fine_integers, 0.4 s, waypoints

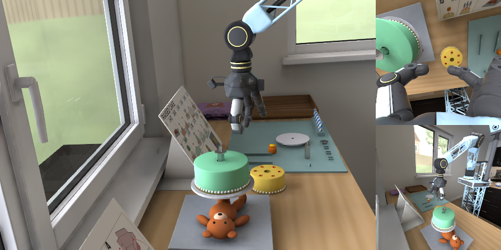R 695 404 1002, 1 1 -100, 11 -99 -1, 40, tips 0 -33 158, 30 123 158, 0 30 160, -30 125 157. Camera 235 1447 1398, 51 -81 -31, -86 -51 -9
69516,40435,100169,-31249,-1740,-117,4015,0,-3304,15762,3034,12343,15820,0,3040,16027,-3034,12469,15705

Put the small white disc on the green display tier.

69030,24190,95547,-31465,-730,-61,3997,0,-3327,15799,3034,12504,15665,0,3112,16025,-3034,12381,15759
